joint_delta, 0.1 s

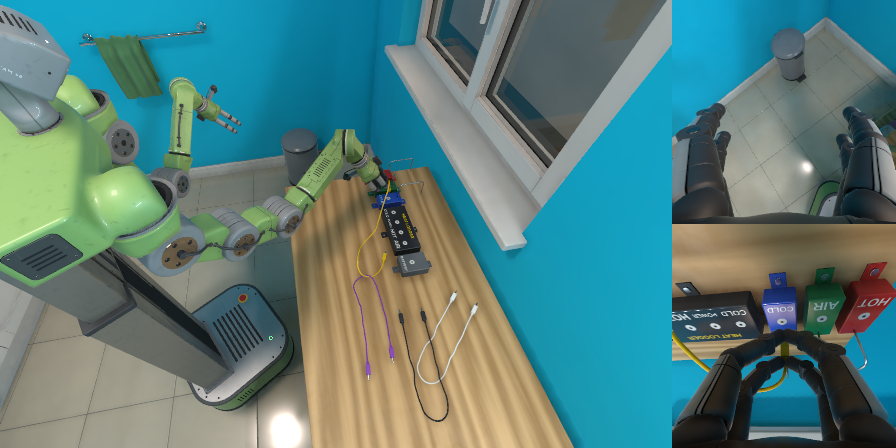R joints -11 44 5 61 9 -103 -15, 752 -165 104, 45 -32 -83, 57 82 -1, 0, tips 18 -4 146, 18 5 147, -18 8 147, -18 -7 147. L joints 38 -16 63 87 42 -121 112, 471 504 176, 45 36 -82, 37 -91 -19, 126, tips 18 74 147, 18 -74 147, -18 -74 147, -18 74 147. Torso joints 615. Base. Camera 136 -668 924, 37 47 -80, 76 -65 -3

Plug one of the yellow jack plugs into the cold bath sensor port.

R506505494490497518493500t500530479i500457464m500456465r500543465 L501499500500501500500500 B500500500
